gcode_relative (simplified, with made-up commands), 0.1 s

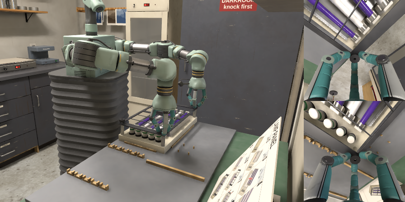R 516 -379 964, -1 1 -100, 99 -17 -1, 24, tips 0 -18 147, 20 11 147, -17 10 147. L 617 -18 966, 0 0 -100, -82 57 0, 24, tips 0 20 146, 17 -10 146, -17 -10 147. Base. Camera 675 -1228 1359, -23 93 -30, 97 24 2

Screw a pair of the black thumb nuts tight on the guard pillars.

T1 G91 G1 X0.0 Y0.0 Z0.0 A0.0 B0.0 C-11.9 S7.6
T1 M100 (index) -2.0 -1.9 -1.0
T2 G91 G1 X0.0 Y0.0 Z0.0 A0.0 B0.0 C-11.4 S8.5
T2 M100 (middle) 1.3 0.0 -1.1
